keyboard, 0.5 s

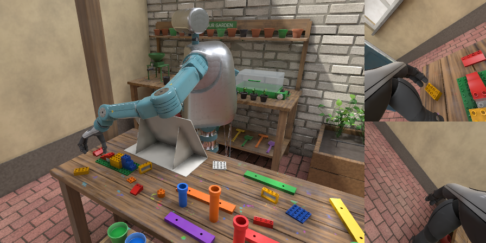R 90 435 1891, 1 100 0, -94 1 33, 96, tips 15 -12 123, 21 106 124, 4 106 125. L -411 541 936, 0 100 1, 99 0 -11, 76, tips 15 -2 124, 24 -92 126, 7 -92 125. Base. Camera 654, -1 40 92, 100 2 0

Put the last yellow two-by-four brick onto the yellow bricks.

L> a66 f30 s11 q14
